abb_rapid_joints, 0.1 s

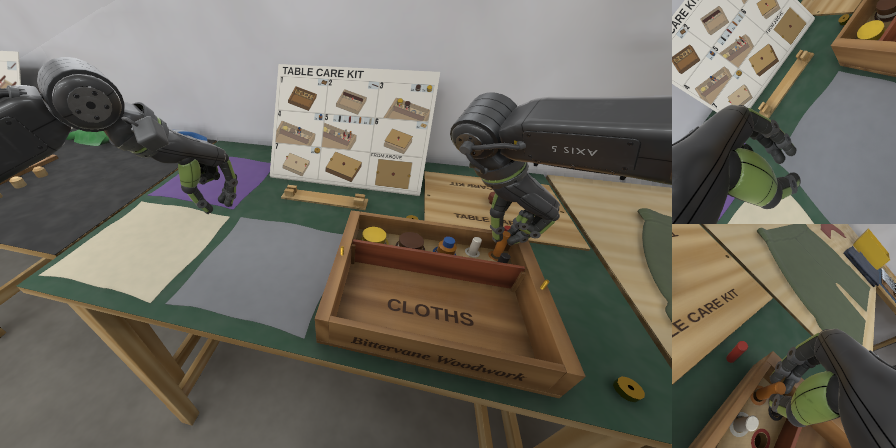R joints 119 17 -120 79 -86 102 -49, 546 -186 83, 0 -1 -100, 17 -99 0, 7, tips 14 35 125, 24 58 126, 7 55 125, -10 43 56, -22 42 51. L joints 112 74 -91 108 96 -72 10, 464 318 129, 0 0 -100, -90 43 0, 18, tips 14 -31 124, 24 -64 126, 6 -63 125, -10 -40 66, -21 -40 59. Torso joints 233. Base. Camera 106 21 414, 76 17 -63, 22 -97 0
T_ROB_R: MoveAbsJ [118.8,17.3,-119.9,78.5,-86.3,102.4,-49.3], vmax, fine, tool0;
T_ROB_R: g_MoveTo 6.7;
T_ROB_R: Set_thumb [14.5,34.5,124.9];
T_ROB_R: Set_index [23.9,57.8,125.6];
T_ROB_R: Set_middle [6.5,54.7,125.1];
T_ROB_R: Set_ring [-9.9,42.5,56.0];
T_ROB_R: Set_little [-21.9,42.1,51.0];
T_ROB_L: MoveAbsJ [112.4,74.3,-90.7,107.6,96.3,-71.5,9.7], vmax, fine, tool0;
T_ROB_L: g_MoveTo 17.6;
T_ROB_L: Set_thumb [14.5,-30.6,124.1];
T_ROB_L: Set_index [23.8,-63.7,125.9];
T_ROB_L: Set_middle [6.2,-62.8,124.8];
T_ROB_L: Set_ring [-9.8,-40.1,66.0];
T_ROB_L: Set_little [-21.1,-39.6,59.5];
Set_torso [233.4];
Set_base [0.0,0.0,0.0];

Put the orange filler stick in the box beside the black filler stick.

T_ROB_R: MoveAbsJ [119.3,16.8,-121.2,78.6,-85.4,101.4,-49.0], vmax, fine, tool0;
T_ROB_R: g_MoveTo 0.0;
T_ROB_R: Set_thumb [15.4,43.0,122.5];
T_ROB_R: Set_index [22.7,53.1,124.3];
T_ROB_R: Set_middle [6.2,51.4,123.7];
T_ROB_R: Set_ring [-10.1,42.8,56.7];
T_ROB_R: Set_little [-21.6,42.2,50.9];
T_ROB_L: MoveAbsJ [112.5,74.3,-90.6,107.6,96.4,-71.6,9.7], vmax, fine, tool0;
T_ROB_L: g_MoveTo 17.5;
T_ROB_L: Set_thumb [14.6,-30.5,124.1];
T_ROB_L: Set_index [23.6,-63.8,126.0];
T_ROB_L: Set_middle [6.2,-62.3,124.8];
T_ROB_L: Set_ring [-9.9,-39.5,65.5];
T_ROB_L: Set_little [-21.3,-39.6,59.1];
Set_torso [232.6];
Set_base [-0.2,0.0,0.0];
